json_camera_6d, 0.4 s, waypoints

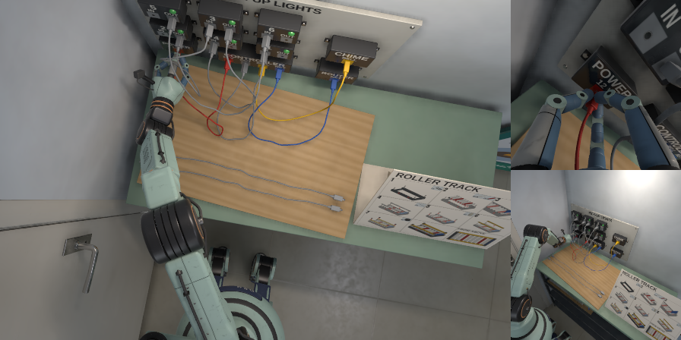R -225 -320 1061, 15 -92 36, 97 7 -23, 7, tips 0 -13 147, 5 3 143, -11 10 146. Base. Camera 2015, 2 -8 -100
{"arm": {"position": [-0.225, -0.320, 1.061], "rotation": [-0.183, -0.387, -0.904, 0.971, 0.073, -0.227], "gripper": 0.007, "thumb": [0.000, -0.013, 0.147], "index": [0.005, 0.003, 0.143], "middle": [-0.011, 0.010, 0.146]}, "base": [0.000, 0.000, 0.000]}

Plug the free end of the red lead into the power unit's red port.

{"arm": {"position": [-0.224, -0.326, 1.061], "rotation": [-0.182, -0.385, -0.905, 0.971, 0.075, -0.227], "gripper": 0.000, "thumb": [0.000, -0.004, 0.143], "index": [0.002, 0.001, 0.142], "middle": [-0.002, 0.001, 0.141]}, "base": [0.000, 0.000, 0.000]}
